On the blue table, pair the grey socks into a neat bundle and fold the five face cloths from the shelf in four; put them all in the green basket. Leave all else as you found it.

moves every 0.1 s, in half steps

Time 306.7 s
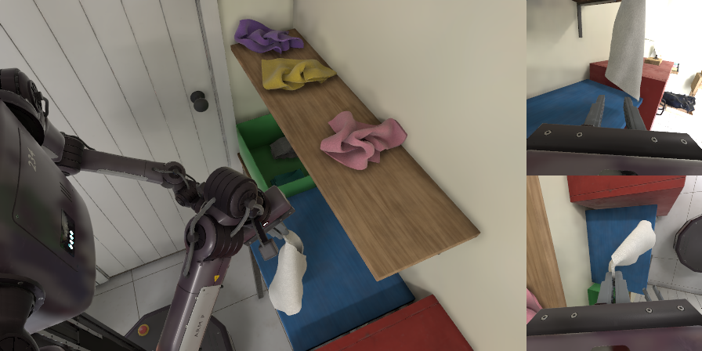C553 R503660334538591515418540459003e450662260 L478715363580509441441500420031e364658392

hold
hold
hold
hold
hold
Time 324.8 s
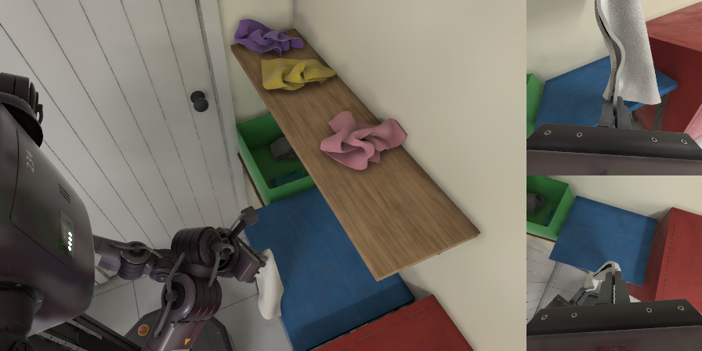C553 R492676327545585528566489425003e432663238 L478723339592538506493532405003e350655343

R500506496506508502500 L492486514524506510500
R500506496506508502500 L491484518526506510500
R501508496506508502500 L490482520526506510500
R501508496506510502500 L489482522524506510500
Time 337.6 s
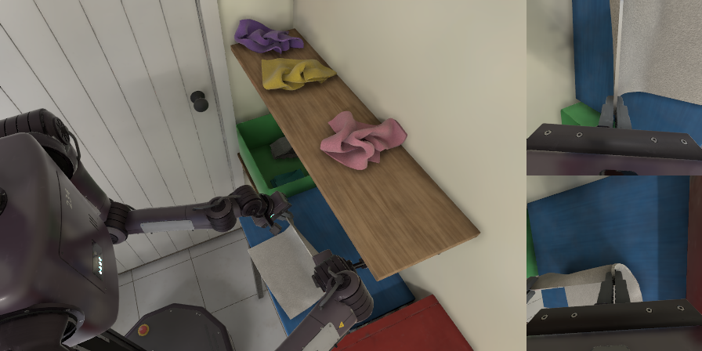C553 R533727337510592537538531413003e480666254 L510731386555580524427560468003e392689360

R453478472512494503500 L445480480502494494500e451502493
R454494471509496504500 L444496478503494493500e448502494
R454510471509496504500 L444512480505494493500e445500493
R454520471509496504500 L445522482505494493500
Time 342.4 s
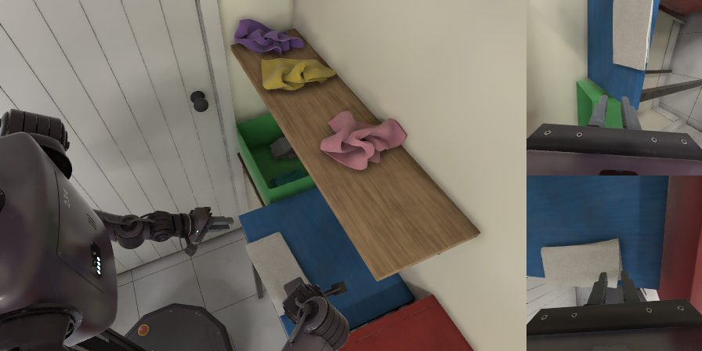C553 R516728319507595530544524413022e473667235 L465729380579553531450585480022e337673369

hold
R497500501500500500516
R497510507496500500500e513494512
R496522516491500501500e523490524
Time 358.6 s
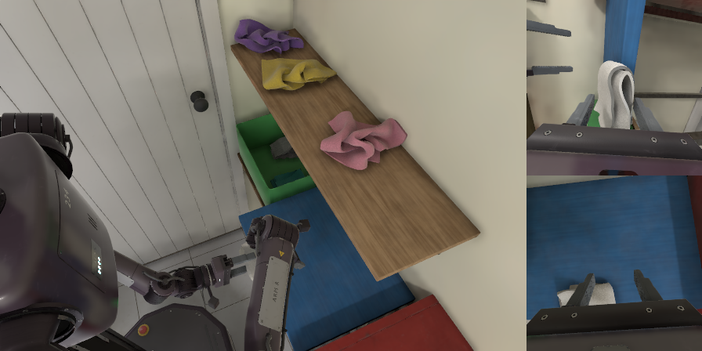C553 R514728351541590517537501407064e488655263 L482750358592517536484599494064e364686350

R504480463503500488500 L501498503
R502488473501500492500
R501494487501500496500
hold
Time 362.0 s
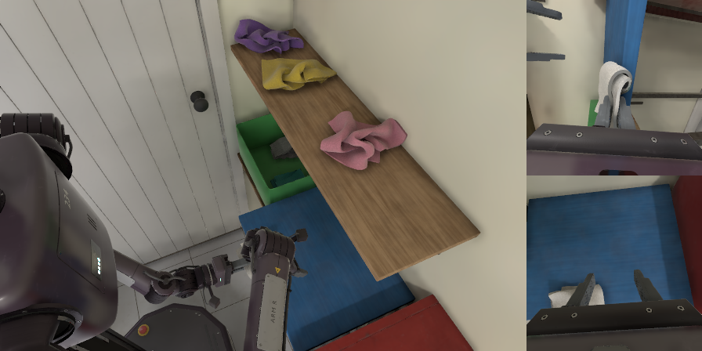C553 R514725346546587519537501407064e489654256 L482750358592517536484598494010e364686350

R499492491502496494500 L497486501
R501484481504490491500 L499470502
R504478469506484485500 L500452500
R503474465509480482500 L501440498
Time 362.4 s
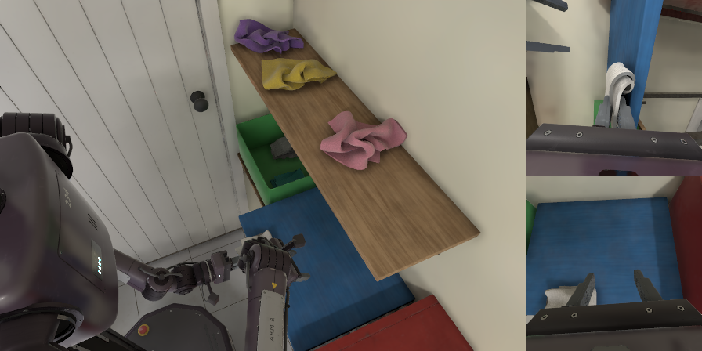C553 R515722341551582526545500411064e490651248 L482743359591518536483598494011e361685352

R499472465510478480500 L502438501
R496472473510478480500 L502440505
R493476480510482485500e503452449 L501440513499500504500
R491476486510486487500 L500440526497500507500
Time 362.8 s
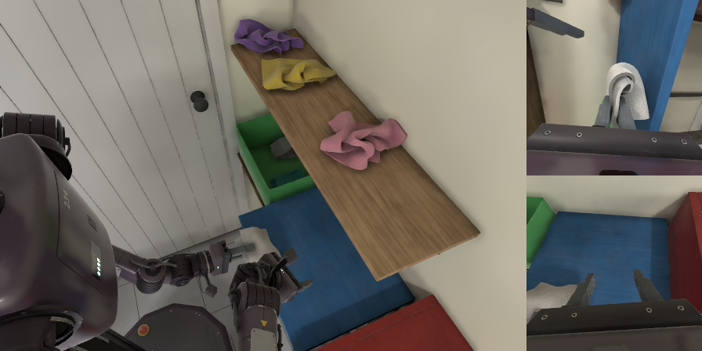C553 R515716335556572540558500418064e491641233 L483729360591520536481598493011e355683355

R488478487510488487500 L500440543496500509500
R486480488511490489500 L500440560496500509500
R486478488511490489500 L499440573496500509500e480492535
R483478489512488487500 L500444582496500509500
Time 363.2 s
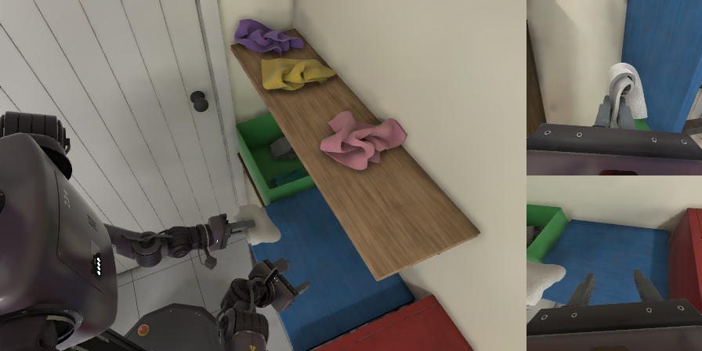C553 R512712332559564550565501424064e489635226 L483717374589528535474596490010e349681362

R483480489510488487500 L500452586496500511500
R482480491509490488500 L504458588496500511500
R483480493511490489500 L506472582496498511500
R481482493511488489500 L510484577496498511500
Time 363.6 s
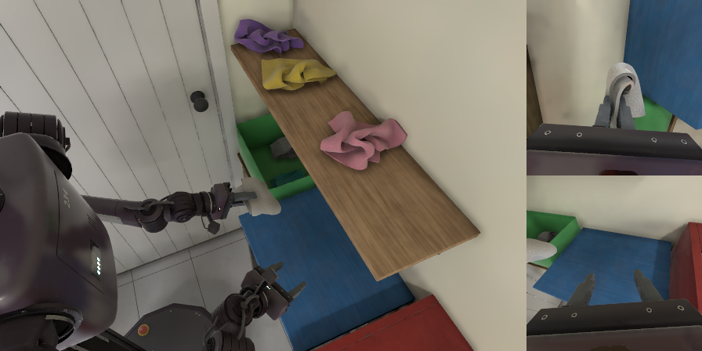C553 R508708330559555559571500429064e487633221 L485709392586537535466593487010e348680372

R481484493511490489500e485508479 L515492575495500513500
R481482493511492489500e484512481 L520496573495500513500
R481482493510492491500e482510480 L524500574494500515500
R481484493510490491500e481508477 L528502576494500515500
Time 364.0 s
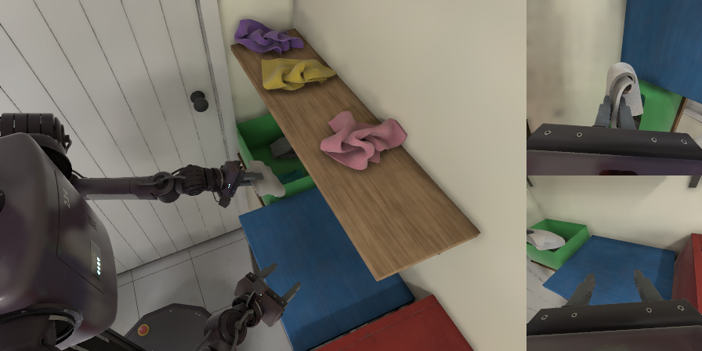C553 R505704328558546567576500435064e484635217 L490709409582546533457589483010e354681382

R481484493510490491500e482508480 L533502578494500515500
R481484493510492491500e483508483 L539502576494500515500
R479484494512492492500 L541500575495500513500
R477482493512490492500 L542500573495500513500
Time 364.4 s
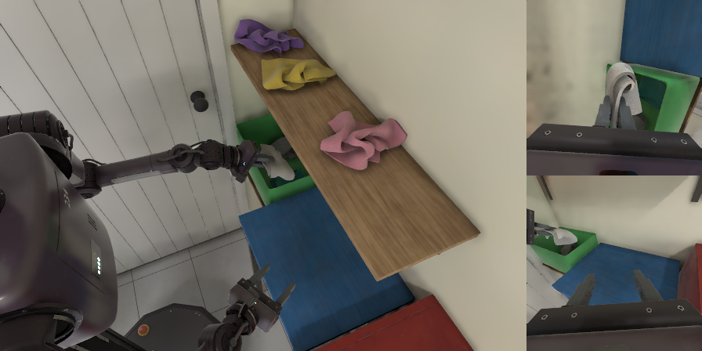C553 R501701327556537575580500440064e480637213 L499710426577556531448583480010e366682390

R475480492510490491500 L542500567494500515500
R473478491513490490500e478506478 L544502563493500517500
R466474493517488490500e477508478 L547512560493500519500
R461470495520484489500 L549522556492500520500
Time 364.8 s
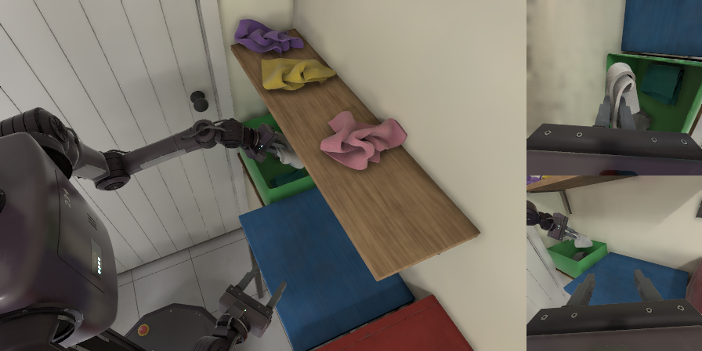C553 R494695326551524583585500447064e475637208 L510712440569566528438575476010e384682397

R465472497518486488500 L553528549492500520500
R470478499514488491500 L557530540492500520500
R478482502514492493500 L556526533493500519500
R483488500510494496500 L550522526493500517500
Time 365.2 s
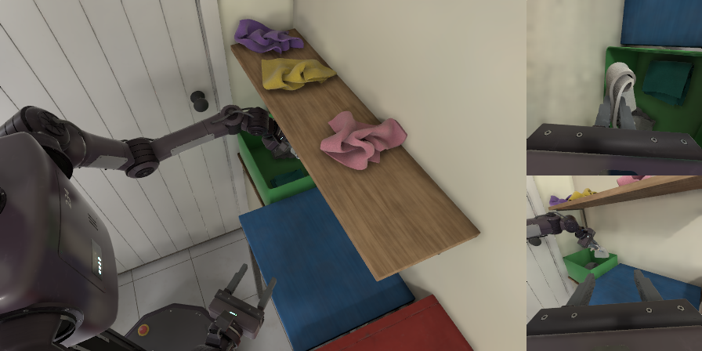C553 R489691326545512588589500454064e474638207 L523718449559577524428564471010e406675402

R487492499506496496500 L536516517495500513500
R491494501503498497500 L522508509496500509500
L509502504
hold
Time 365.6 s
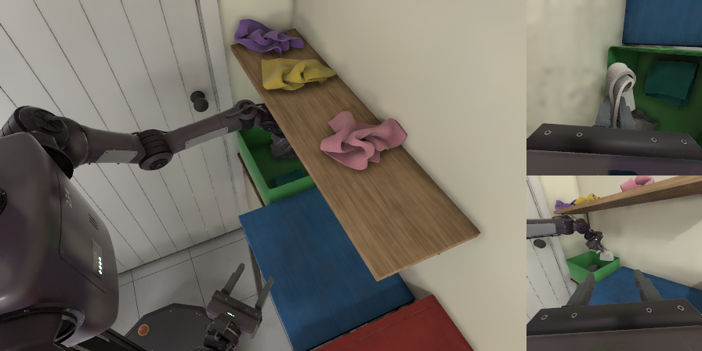C553 R488690326544509589590500456064e474639207 L528721451555581522425559470010e416669404

R498498499
hold
hold
hold
hold
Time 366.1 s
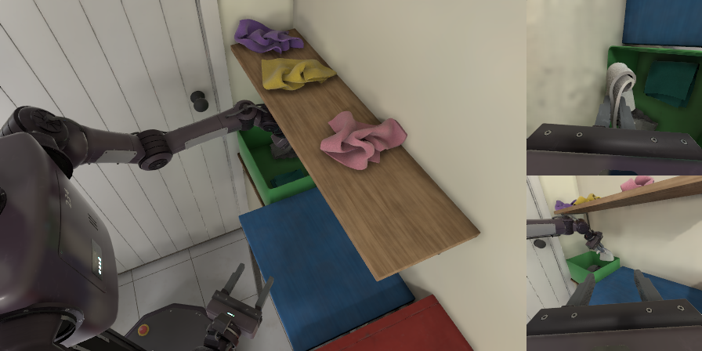C553 R488690326544509589590500456064e474639207 L528721451555581522425559470010e416669404

R498500499
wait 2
R498498499
hold
R498502499 L496502499
R498514499e503514503 L496514499e508512497
R498528499e503530503 L498528499e508528497
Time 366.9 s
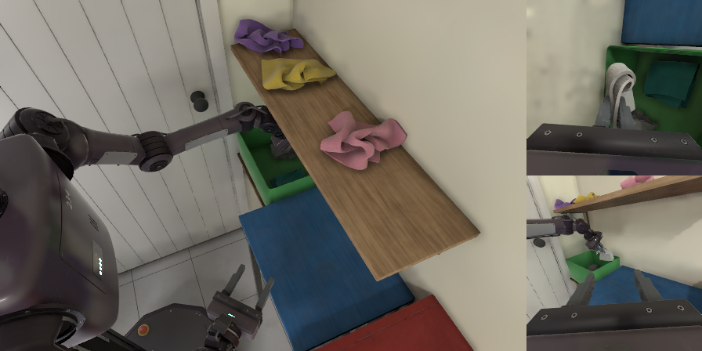C553 R488693326544509589590500456064e474640207 L528723451555581522425559470010e416670403

R498542499e503542503 L498542499e506536500
R498550499e504548506 L498548499e508536501
R498548499e502546505 L498546499e506536500
R498538499e502540501 L496538499e506536500
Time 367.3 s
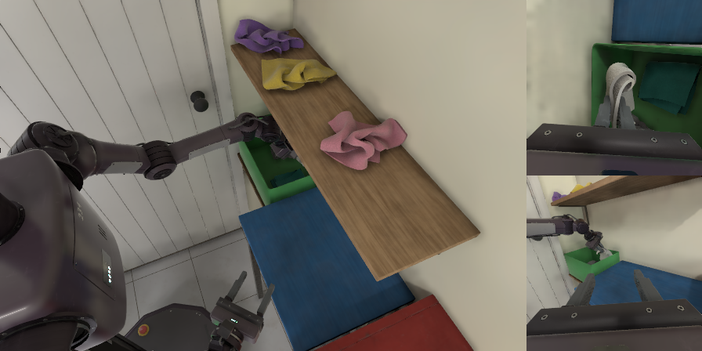C553 R488703326544509589590500456064e474650208 L528734451555581522425559470010e416679403

R496538499e502540501 L496536500e506536500
R496540499e502540501 L496538499e506536500
R498538499e502540501 L499536497e506536500
R498538499e502540501 L498536499e506536500
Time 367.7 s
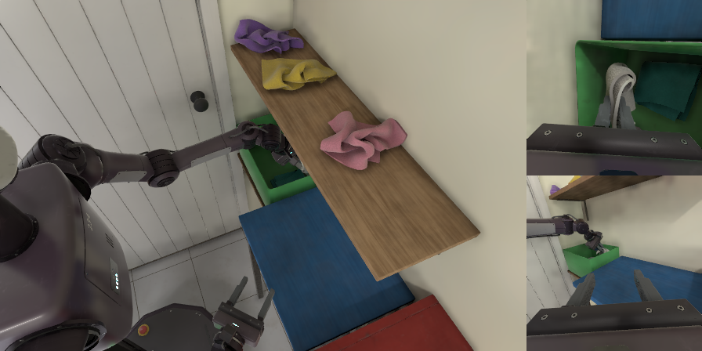C553 R488712326544509589590500456064e474658208 L528742451555581522425559470010e416688403

R498534499e501538498 L498532499e506536500
R498522499e500530496 L498522499e506532500
hold
hold
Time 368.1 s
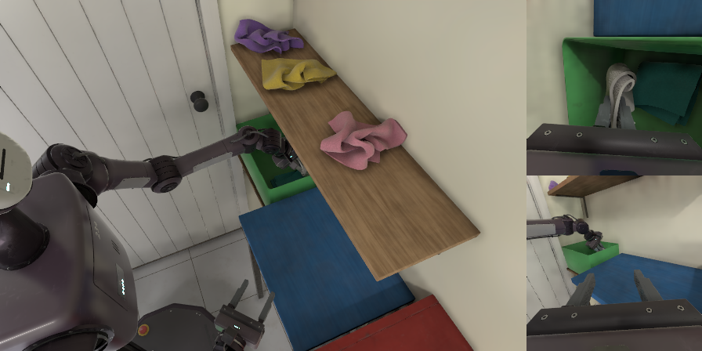C553 R488716326544509589590500456064e474664207 L528746451555581522425559470010e416695403

hold
L496500499
hold
hold
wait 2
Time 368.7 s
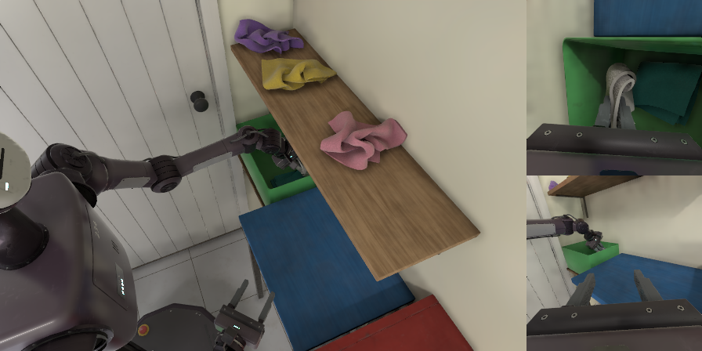C553 R488716326544509589590500456064e474664207 L528746451555581522425559470010e416695403

L493504497497502507500
L487510495497502514500
L484516491494500519500
L478524489490500524500
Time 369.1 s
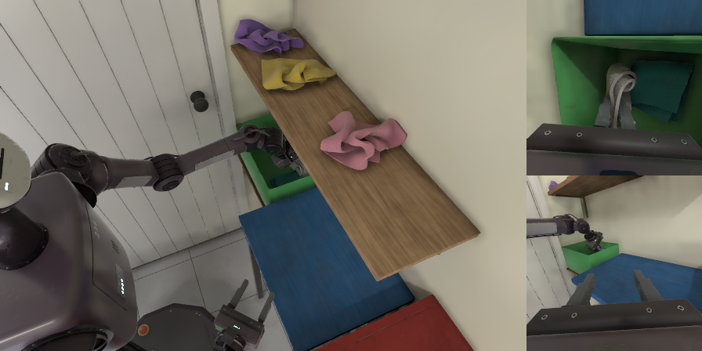C553 R488716326544509589590500456064e474664207 L526749450548586519420551469010e419693403

L474526490490500524500
L470528488490500524500
L467530487490500526500
L467532487490500526500
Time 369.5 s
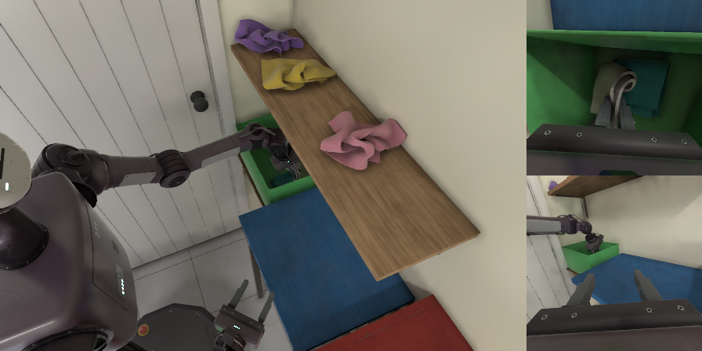C553 R488716326544509589590500456064e474664207 L520756448531594513412533466010e425689404

L467534487490500524500
L468532487491500522500
L472530489493500519500
L478528491496500516500
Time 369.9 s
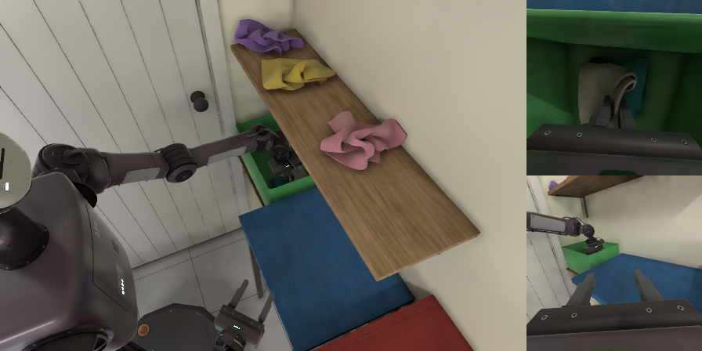C553 R488716326544509589590500456064e474664207 L514763446515599506408516464010e431683404

L483520493497500512500
L487512495497500507500
hold
hold
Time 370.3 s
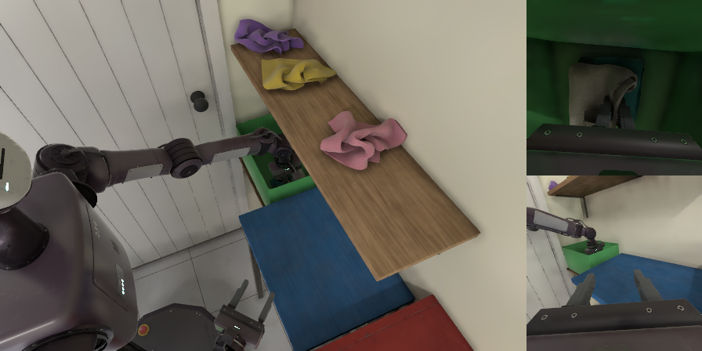C553 R488716326544509589590500456064e474664207 L512767445509599504407510464010e435678403

hold
L493498497
hold
hold
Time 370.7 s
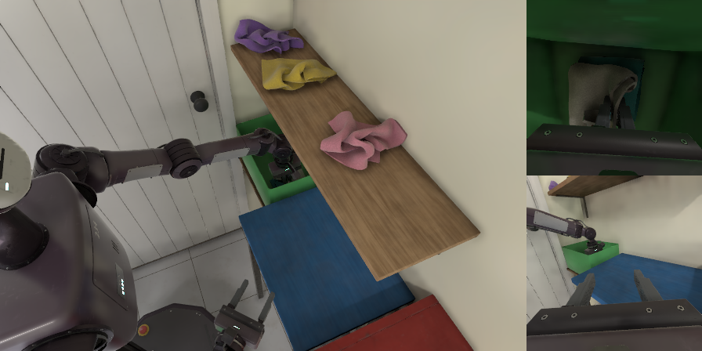C553 R488716326544509589590500456064e474664207 L512767445510599504407510464010e435678403

hold
hold
hold
L493494497500500500540
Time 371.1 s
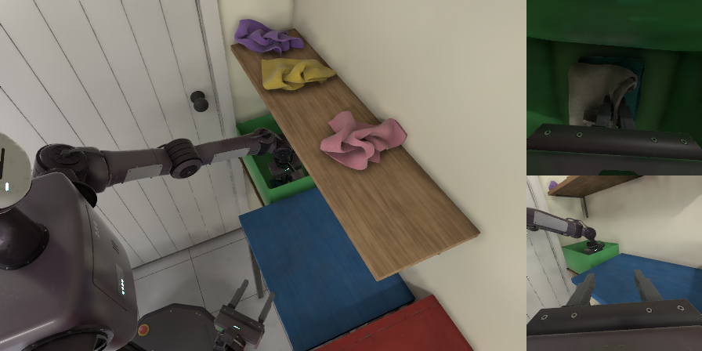C553 R488716326544509589590500456064e474664207 L512767445510599504407510464010e434678403

L493490495500500500540
L493490495500500500540
L494490498500500500540
L493492497500500500540
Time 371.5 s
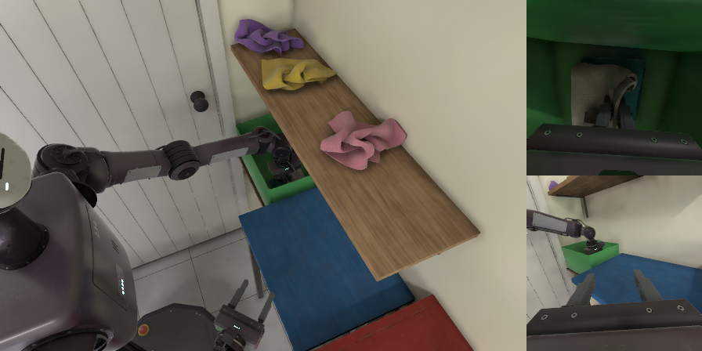C553 R488716326544509589590500456064e474664207 L512766445510599505407511464010e433680404

L493492495500500500540
L493490497501500498533
L494490498
L494492498
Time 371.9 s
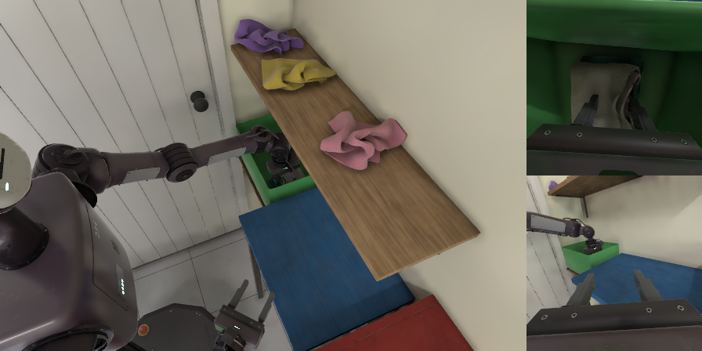C553 R488716326544509589590500456064e474664207 L511765445511599505408512464056e430683404

L497490497
hold
hold
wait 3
L495496496
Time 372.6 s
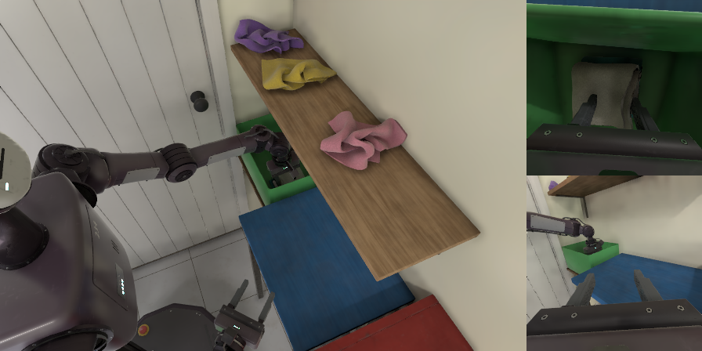C553 R488716326544509589590500456064e474664207 L511764445511599505408512464056e430683404

hold
hold
hold
L496488499498500499500
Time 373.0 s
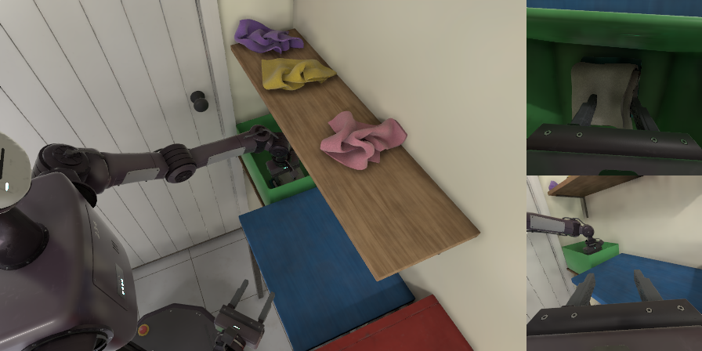C553 R488716326544509589590500456064e474664207 L511764444511599505408512464056e430684404

L498476499
L497466501
L499460504501500498500
L500456506
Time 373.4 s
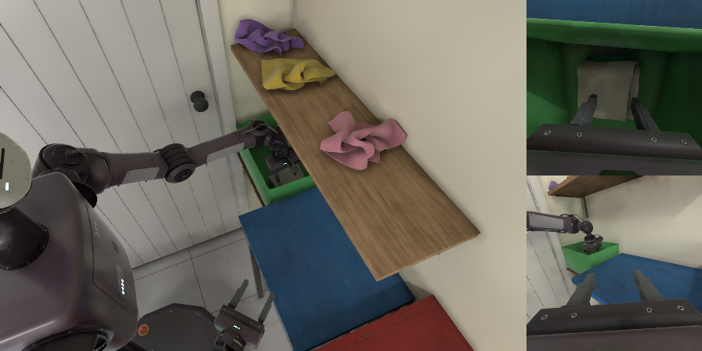C553 R488716326544509589590500456064e474664207 L511757445512599504408512464056e429684404

L501456507
L503456510499500497500
L504458512501500496500
L504462512501500496500
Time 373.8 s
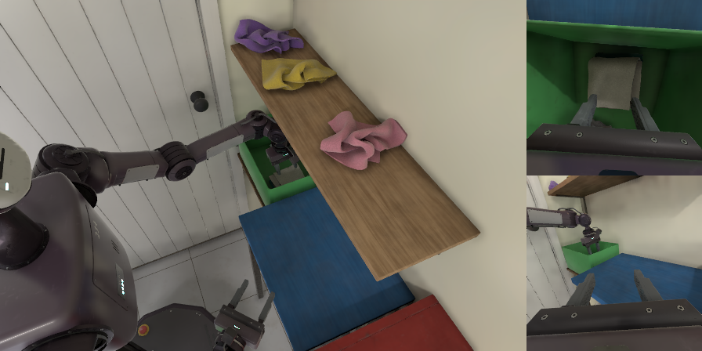C553 R488716326544509589590500456064e474664207 L512748447513599505408514464056e429683405

L504466512
L502474512501500498500
L501482507
L499490502
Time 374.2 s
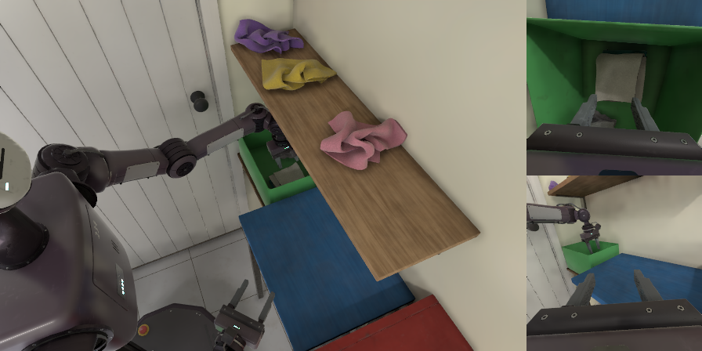C553 R488716326544509589590500456064e474664207 L513743450515599505408516464056e430681407

hold
hold
L498486499502500494484
L498472499505500487500
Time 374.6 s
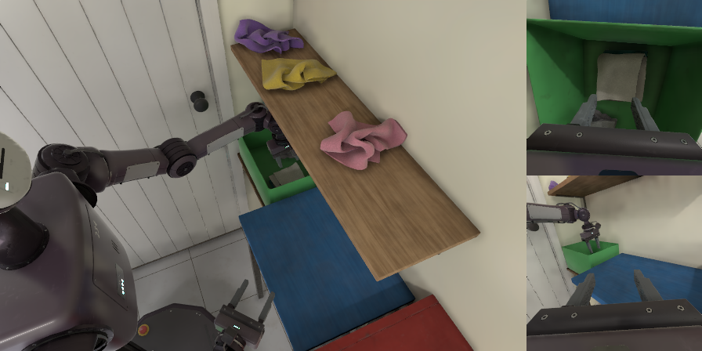C553 R488716326544509589590500456064e474664207 L513741450516598506408517464056e429681406

L494460498507500481500
L491454494509500478500
L488452491510500476500e466548478
L487454490510500474500
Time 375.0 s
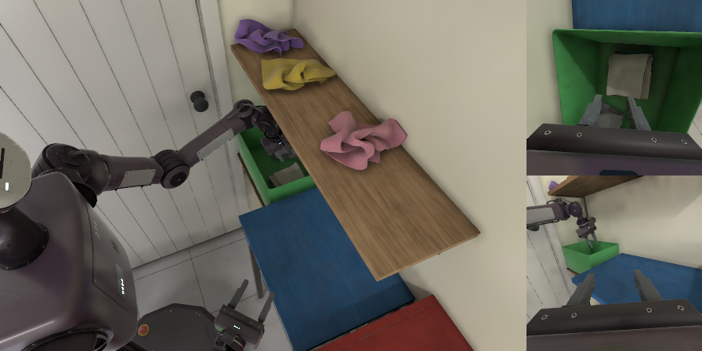C553 R488716326544509589590500456064e474664207 L512732449532594513413534466040e422691403

L483458489509500473500
L479462487508500475500
L476464484510500476500
L470466477510500474500
